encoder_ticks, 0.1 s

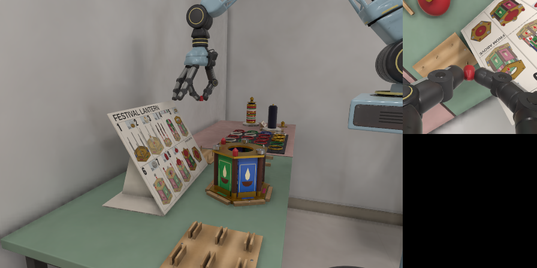R joints -14 28 3 101 1 52 -48, 683 191 289, -3 2 -100, 44 90 1, 10, tips 0 -19 175, 30 103 173, 0 15 177, -30 95 176. Torso joints 564. Camera 108 1027 357, 55 -81 -21, -83 -57 0
1887,2370,2079,3196,2054,2643,1507,10,0,-19,175,30,103,173,0,15,177,-30,95,176,564

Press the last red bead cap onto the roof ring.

1847,2322,2076,3312,2056,2567,1588,0,0,-8,171,30,109,170,0,-1,171,-30,95,176,564
